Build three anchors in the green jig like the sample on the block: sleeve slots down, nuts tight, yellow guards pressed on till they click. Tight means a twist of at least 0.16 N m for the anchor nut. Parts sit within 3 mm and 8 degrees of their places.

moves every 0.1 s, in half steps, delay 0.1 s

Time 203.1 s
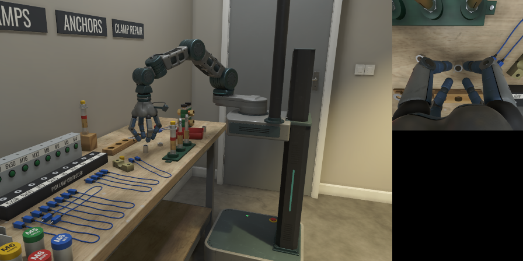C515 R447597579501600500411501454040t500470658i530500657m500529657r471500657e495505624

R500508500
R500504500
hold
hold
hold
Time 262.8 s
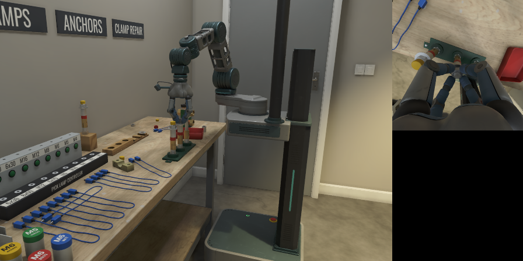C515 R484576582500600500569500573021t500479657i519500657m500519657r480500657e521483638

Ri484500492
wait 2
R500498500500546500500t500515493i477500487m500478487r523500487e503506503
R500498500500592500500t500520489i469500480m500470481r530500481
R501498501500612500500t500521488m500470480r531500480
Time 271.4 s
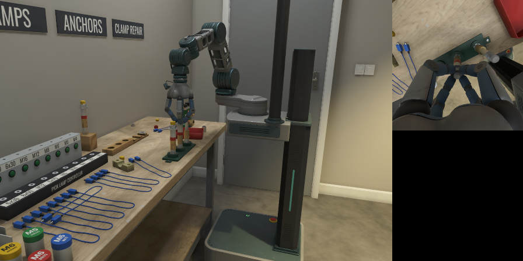C515 R485576582500600500597500478019t500480656i518500657m500518657r481500657e521484638

R500500500501616501500
R500500503500616500500
R499500501500614500500
R499500501500614500500
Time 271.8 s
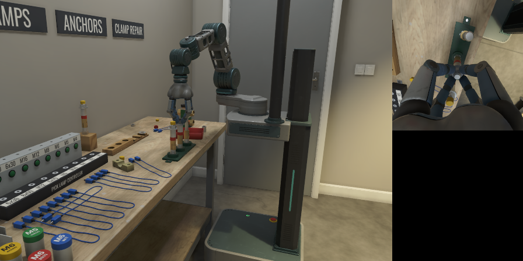C515 R485577582500600500549500413019t500480656i518500657m500518657r481500657e522485638

R500500500500616500500
R500500500500616500500
R501500501500614500500
R501500501500614500500
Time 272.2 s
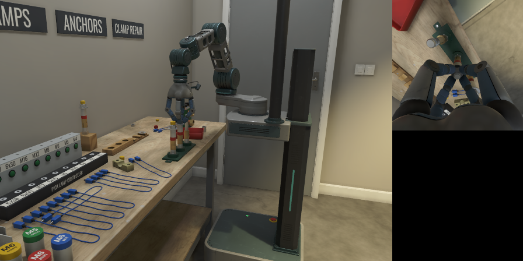C515 R484577582500600500469500405019t500480656i518500657m500518657r480500657e522484638

R501500501499614499500e502504504
R500500500499614499500
R499498501500614500500
R500500500500616500500
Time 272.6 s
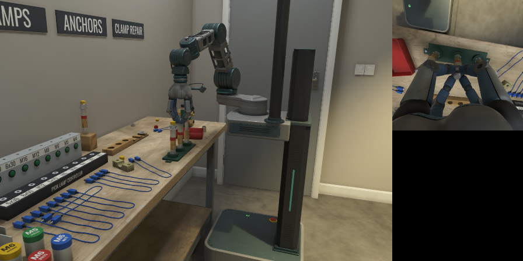C515 R484577582500600500409500459019t500480656i518500657m500518657r481500657e522485638

R500500500500616500500
R501498501499614499500
R500498500499614499500e502506504
R500500500500608500500
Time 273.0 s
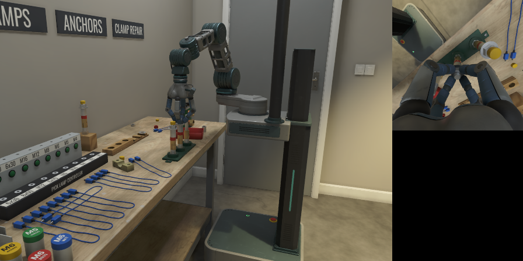C515 R484577582500600500408500539019t500480656i518500657m500518657r481500657e522485639

R501498501500570500500
R501498501500528500500
Rt500518490i470499480m499470480r531499480
hold
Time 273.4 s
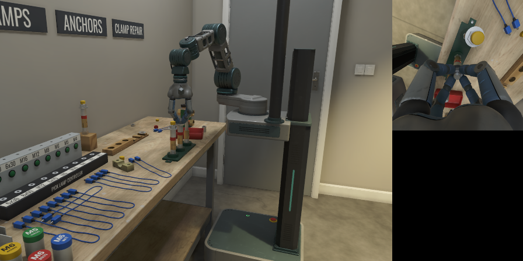C515 R484577582500600500424500565020t500480656i517500657m500519657r481500657e522485639

hold
Rt500510496i484499492m500484492r517499492
Rt500501500i501500500m500501500r501500500
Rt500498500i502500500m500502500r498500500
Rt500496500i504500500m500504500r496500500
R500502500t500493499i508500499m500506499r492500499
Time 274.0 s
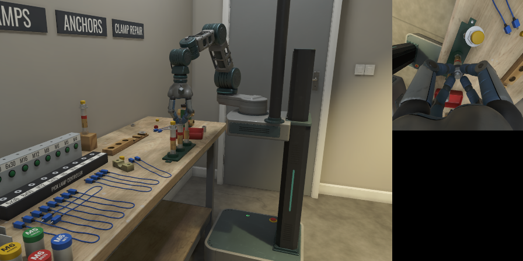C515 R485576583500600500424500565026t500477656i521500658m500522657r479500657e522485639

Rt500492501i509500500m500507500r493500500
Rt500496501i507500500m500505500
Ri503500500
hold
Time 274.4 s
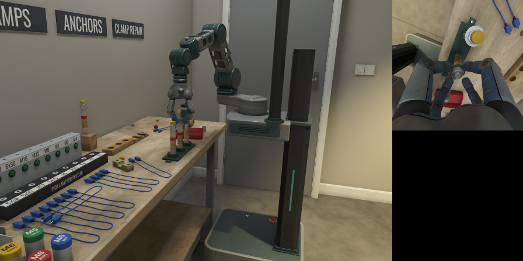C515 R485577582500600500424500565038t500471657i529500657m500528657r472500657e522485639

hold
R499482499
R494466497500498500500
R483454492500492500500
R464454485500484500500
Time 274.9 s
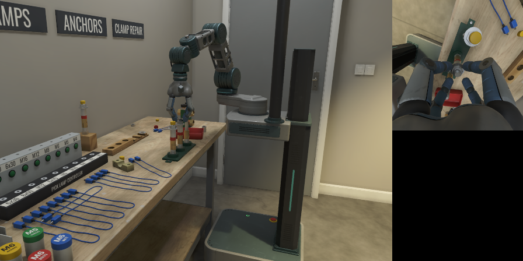C515 R484572582500600500423500564038t500471657i529500657m500528657r472500657e522484639

R443472473500474500500
R424498464500468500500
R413522458500464500500
R410536458500462500500
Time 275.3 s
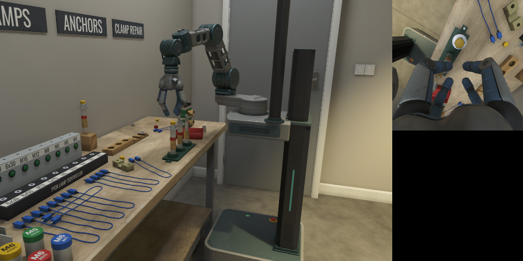C515 R471568576500600500412501548038t500471657i529500657m500528657r472500657e512489631

R414546460501462501500
R418554461500462503500
R421560461499462501500
R421562464499462501500
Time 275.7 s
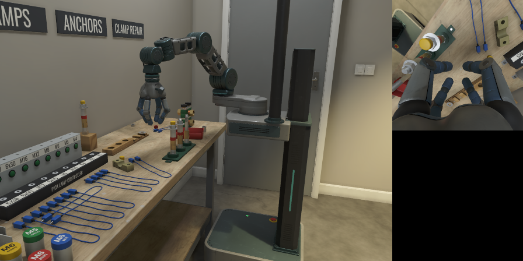C515 R453578568501600501403501522038t500471657i529500657m500528657r472500657e499501619

R421564464499462501500e445572448
R423566462499462501500e448578447
R423564465499462501500e451578447
R427562466499464504500e458578446
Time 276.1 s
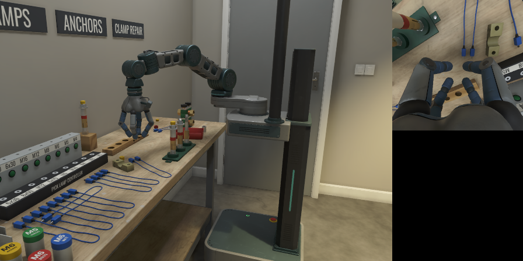C515 R437591561502600500400502495038t500471657i529500657m500528657r472500657e487516607

R444554472499472504500
R464544482500482503500
R481530491499490501500
R493520496
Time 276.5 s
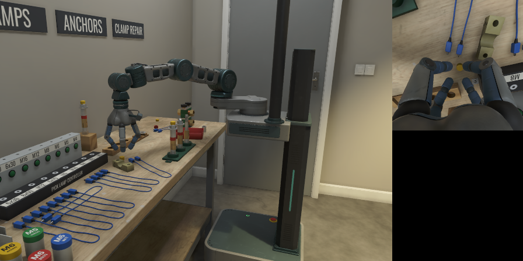C515 R426601556501600500403501477038t500471657i529500657m500529657r472500657e482527600

R499510499
R500504500
hold
hold
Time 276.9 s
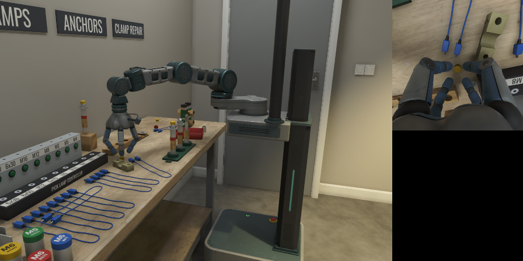C515 R426603556500600500403500476038t500471657i529500657m500529657r472500657e482528600

hold
R500510500
R500522500
R500530500
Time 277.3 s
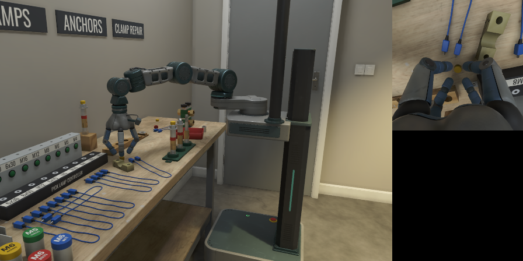C515 R425606556500600500403500476038t500471657i529500657m500529657r472500657e482529600

R501528499
R501516499
hold
hold
